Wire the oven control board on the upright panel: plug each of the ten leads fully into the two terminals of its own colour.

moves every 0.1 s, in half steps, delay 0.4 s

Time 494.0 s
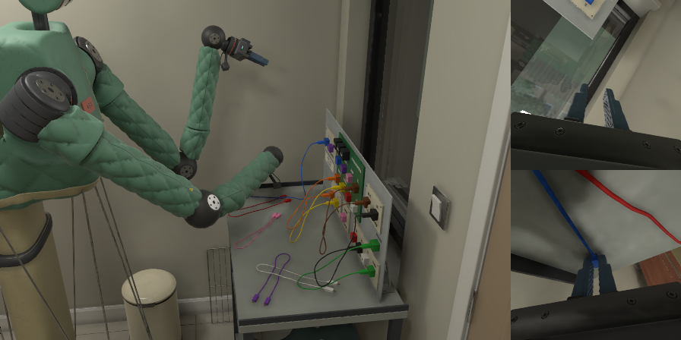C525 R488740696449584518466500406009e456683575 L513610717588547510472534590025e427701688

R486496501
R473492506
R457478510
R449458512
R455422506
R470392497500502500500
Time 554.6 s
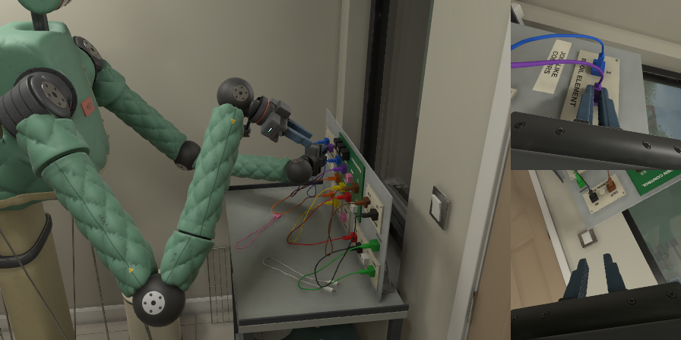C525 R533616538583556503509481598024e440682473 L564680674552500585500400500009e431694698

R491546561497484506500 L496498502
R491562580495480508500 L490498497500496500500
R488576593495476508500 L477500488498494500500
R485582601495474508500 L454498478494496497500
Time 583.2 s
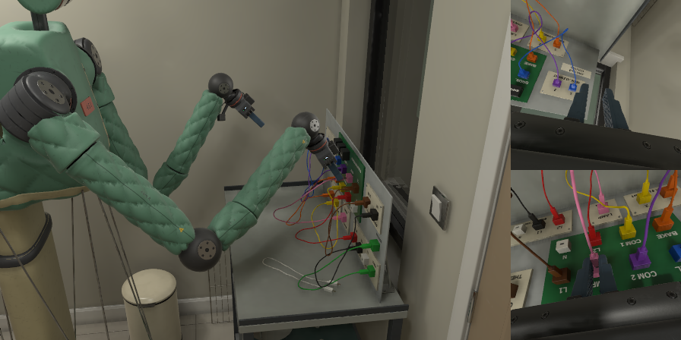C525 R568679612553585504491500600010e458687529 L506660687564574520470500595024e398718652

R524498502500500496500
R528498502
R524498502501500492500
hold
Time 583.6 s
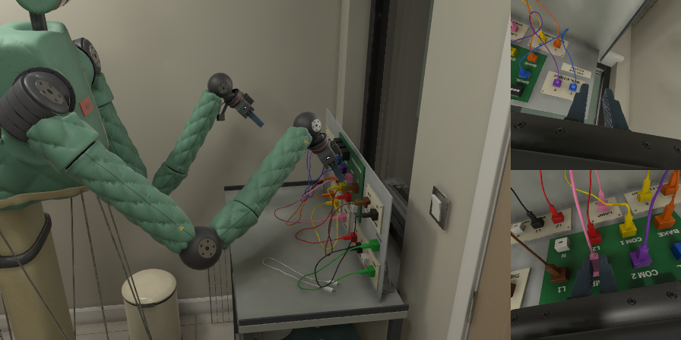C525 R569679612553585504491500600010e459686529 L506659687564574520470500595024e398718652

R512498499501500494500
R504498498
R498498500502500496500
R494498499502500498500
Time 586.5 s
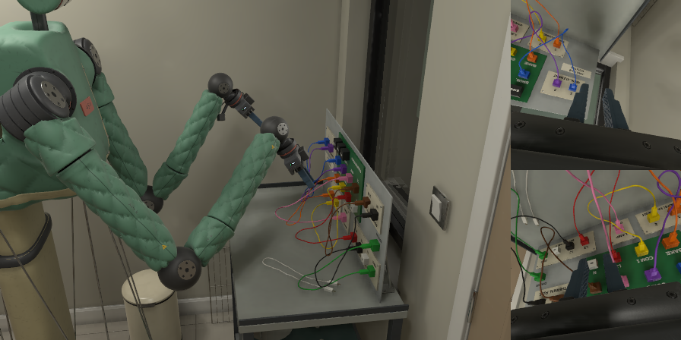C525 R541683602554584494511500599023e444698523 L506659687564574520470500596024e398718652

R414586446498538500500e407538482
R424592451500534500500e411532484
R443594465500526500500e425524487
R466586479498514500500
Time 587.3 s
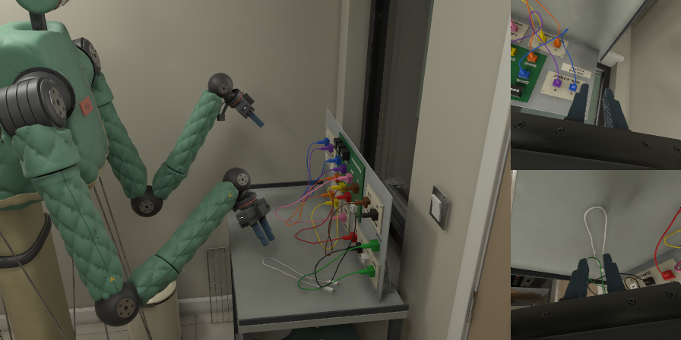C525 R509719581544584469558500581023e404717511 L506659687564574520470500596024e398718652

hold
hold
R500502498500500500492
R502508496
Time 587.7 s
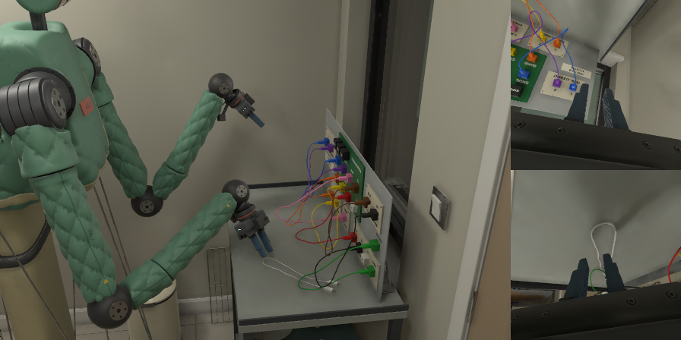C525 R507730580544584467560500580023e399718511 L506660687564574520470500595024e398718652

R506518495
R509528493
R507534493e503498494
R504532496
R502522498
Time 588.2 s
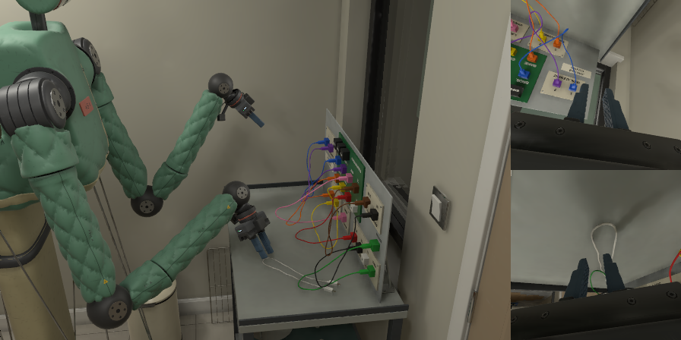C525 R507731579544584467560500580023e398718511 L506660687564574520470500596024e398718652

R498512500
R498504500
hold
hold
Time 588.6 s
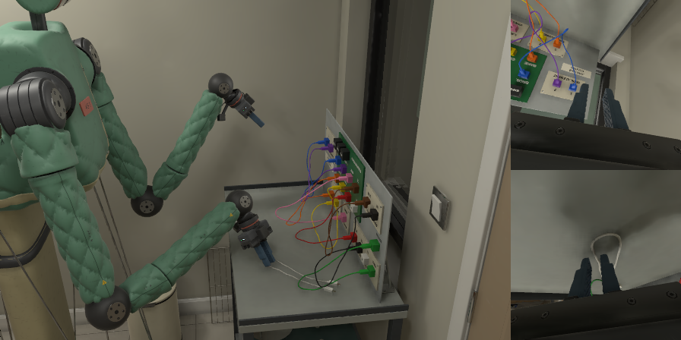C525 R509738578543584467560501580015e398718510 L506660687564574520470500595024e398718652

R498498500500500500485
hold
hold
hold
hold
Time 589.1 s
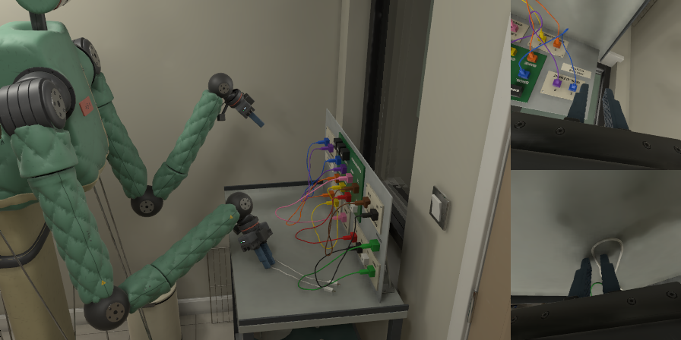C525 R509740578543584467560500580015e397719510 L506660687564574520470500595024e398718652

hold
hold
R496498504
R489496511500502500500
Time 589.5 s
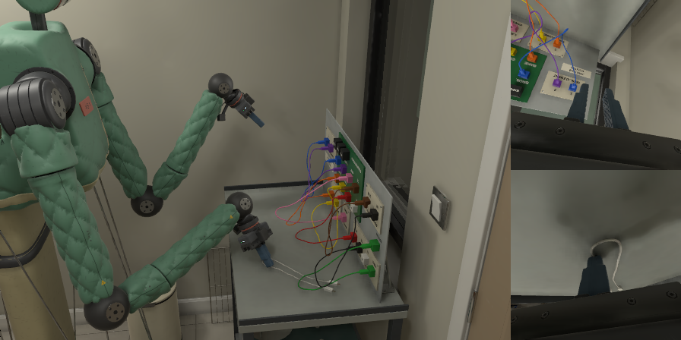C525 R509740578543584467560500580000e397719510 L506660687564574520470500595024e398718652

R480492522500506500500
R471490532500508500500
R464488543500510498500
R457490553500510500500e496510548
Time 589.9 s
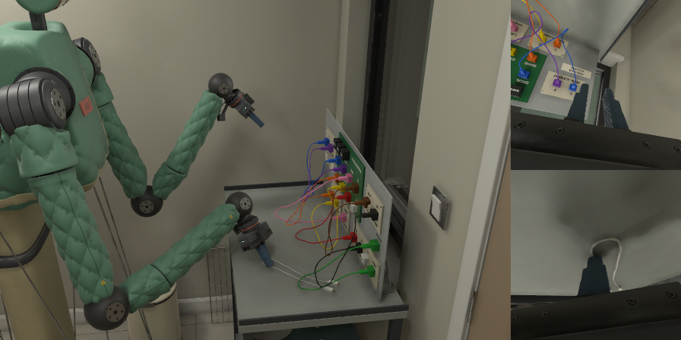C525 R509740578543584467560501580000e397719510 L506660687564574520470500595024e398718652

R455492558500512500500e496508552
R457494558500514500500e493508558
R459496561500514500500e493508562
R461498561500512500500
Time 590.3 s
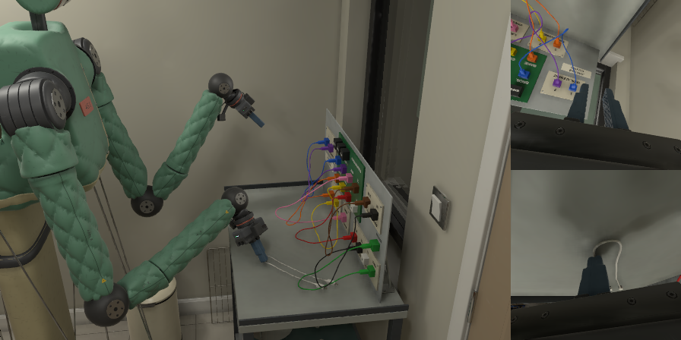C525 R504738584542584465565500576000e395720516 L506660687564574520470500595024e398718652

R465498561500512500500e484506573
R466498563500512500500e461508599
R470498566500512500500e445506620
R470498564500512500500e443500620
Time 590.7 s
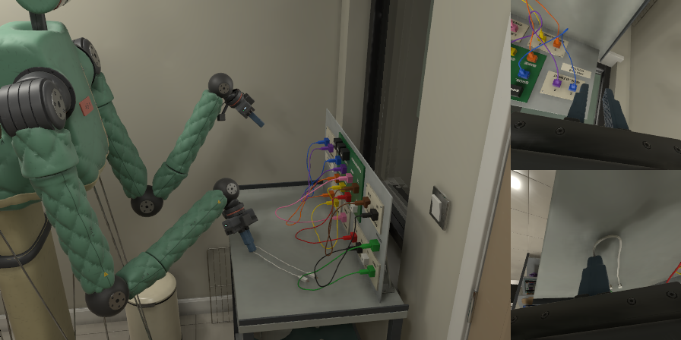C525 R495738597538584461572500570000e392722528 L506660687564574520470500595024e398718652

R479498554500510500500e470494586
R484500545500508500500e504492543
R492498525500506498500e519494516
R495498514
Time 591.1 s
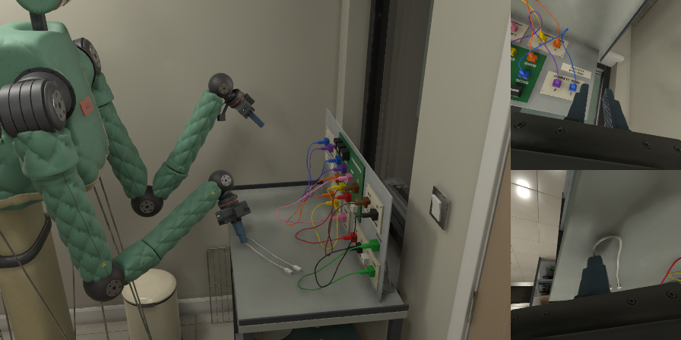C525 R488738611534584458578500563000e384724548 L506660687564574520470500595024e398718652

R495498506
hold
hold
hold
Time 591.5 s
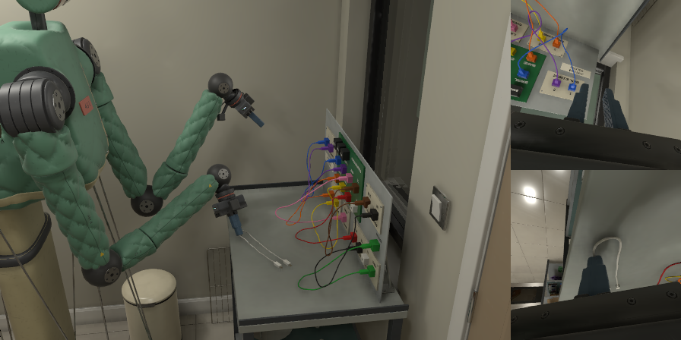C525 R484738621532584455582500558000e381723559 L506660688564574520470500595024e398718652

hold
hold
R498498498500500500523
hold
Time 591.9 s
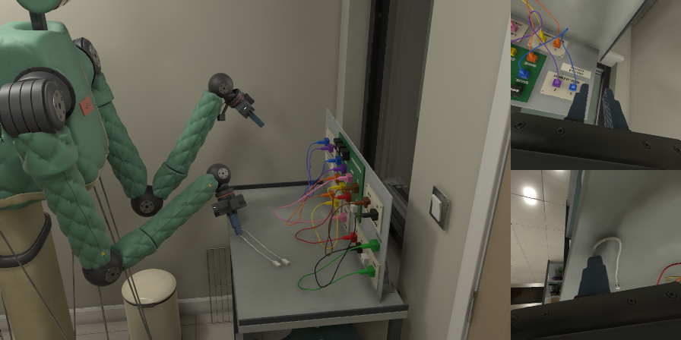C525 R484738622532584455582500558000e381723560 L506660687564574520470500595024e398718652

R498496498
hold
hold
hold
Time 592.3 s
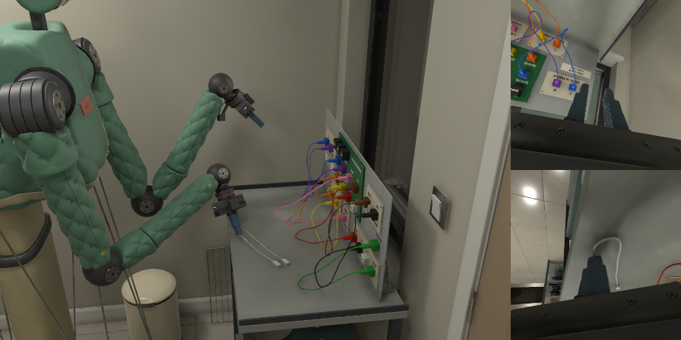C525 R484738623532584455582500558010e381723560 L506660687564574520470500595024e398718652

hold
R498488498e523498494
R500474496e529498490
R516464479e520496504
R533462463e509496513
R551472446500498500500e516498503
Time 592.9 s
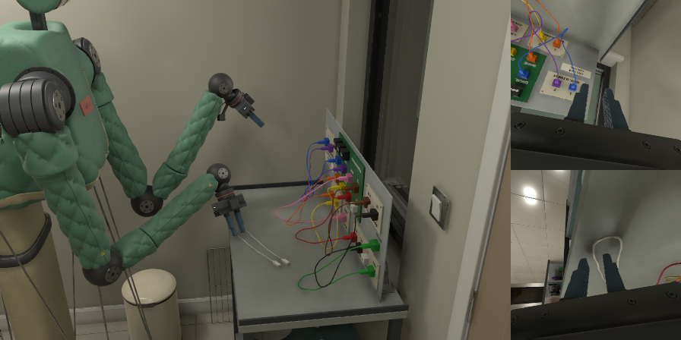C525 R484738622532584455582500558023e381723560 L506660687564574520470500595024e398718652

R562484433e518498498
R566494427500498500500e516498499
R566496429500496500500e518496502
R564496429e527496492
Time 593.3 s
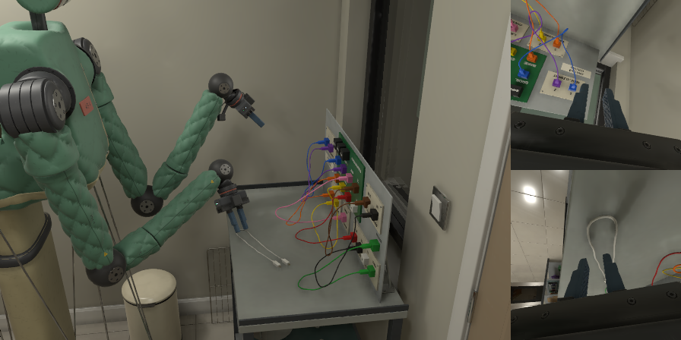C525 R488732619532584455582500558023e383723559 L506660687564574520470500596024e398718652

R564494429500498498500
R564496429500496498500
R560496435
R545496450500498500500
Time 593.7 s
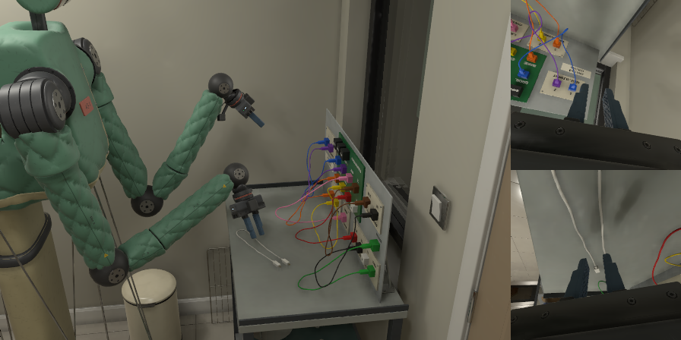C525 R500730606532584456581500559023e386722559 L506660687564574520470500595024e398718652

R529496468
R514496483
hold
R498496498
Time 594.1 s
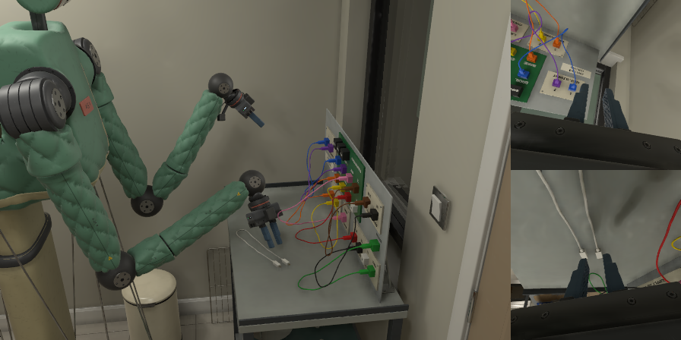C525 R515730591533584457579500561023e393722553 L506660687564574520470500595024e398718652

hold
R498498498500500500496
R501500494
R505500486
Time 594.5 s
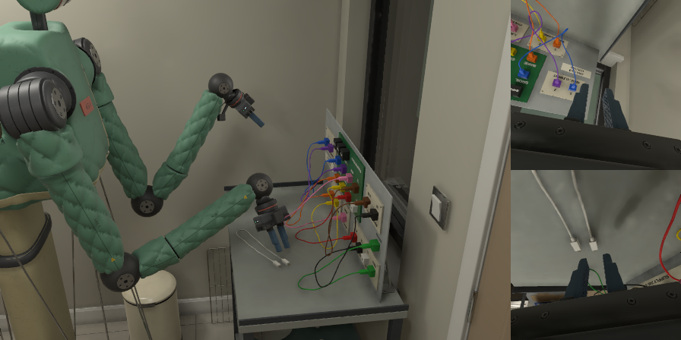C525 R520730585533584457579500561023e396721551 L506660687564574520470500595024e398718652

R514500475500502500500
R523504464e525496484
R528506456500502500500e528494478
R530508456500502500500e526494480
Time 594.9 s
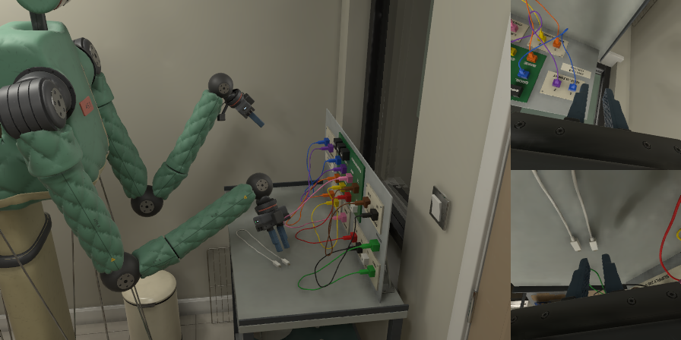C525 R521730585533584457579500561019e396721551 L506660687564574520470500595024e398718652

R523520466
R512536479500502498500
R494536501
R480524524
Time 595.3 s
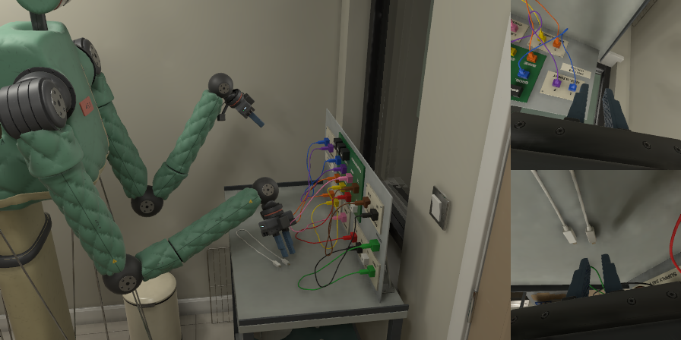C525 R525731578533584456580501560019e399721547 L506660687564574520470500596024e398718652

R471510538
R468502539
R475498530
R484498521
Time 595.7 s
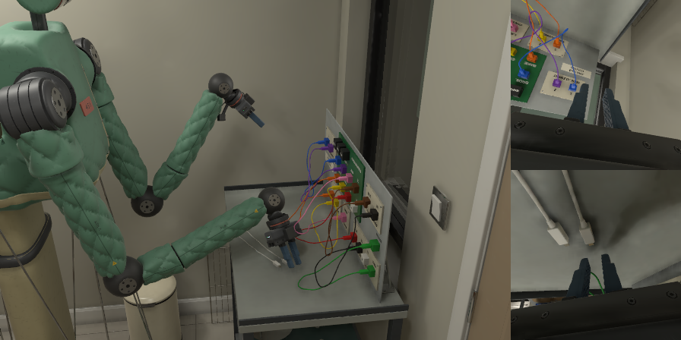C525 R528738574532584456580500559019e399721546 L506660687564574520470500595024e398718652

R491498509
hold
hold
hold
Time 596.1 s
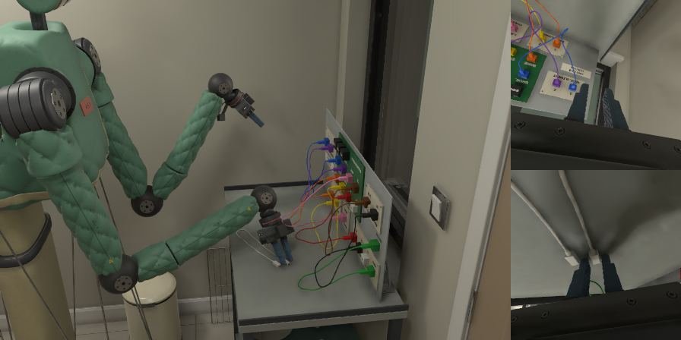C525 R523740581533584456580500559019e395722550 L506660687564574520470500595024e398718652

R498496498502500500481
hold
R498498500500500500500
hold
hold
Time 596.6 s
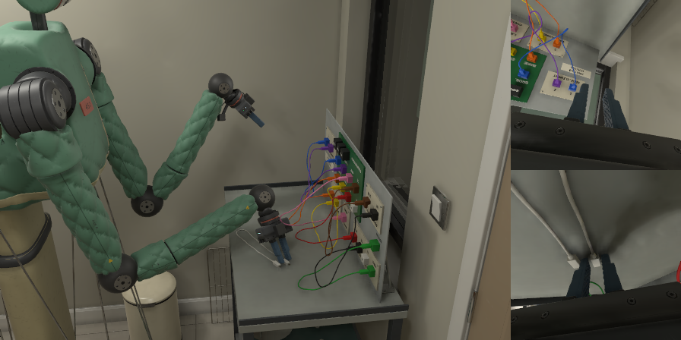C525 R522740583533584456580500559019e394722550 L506660687564574520470500595024e398718652

R498498498
hold
hold
R503490492500496500500e515498487
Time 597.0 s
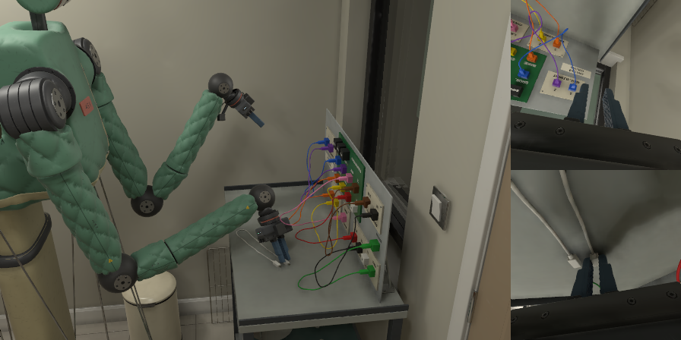C525 R522739583533584456580500559011e394722551 L506660687564574520470500595024e398718652

R509482485500490500500
R516468473500476500500
R519460469500460500500
R515462471500444500500
R508470481500434500500e505496396
R505470486502428500500e508490388
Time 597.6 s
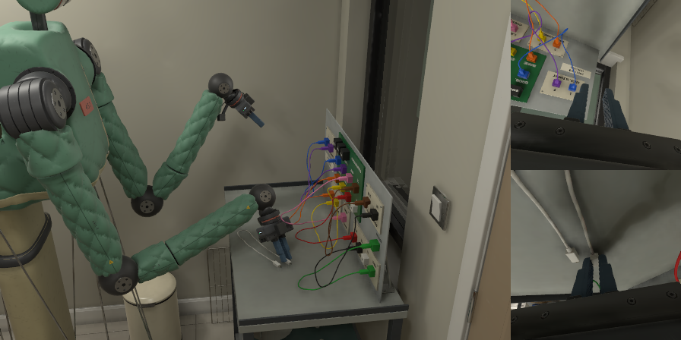C525 R523738582534584457578500562011e396722548 L506660687564574520470500595024e398718652

R505460490502426500500e516484389
R510432499502434500500e536476409
R517402508500444500500e562470435
R534390525500460500500e582468477
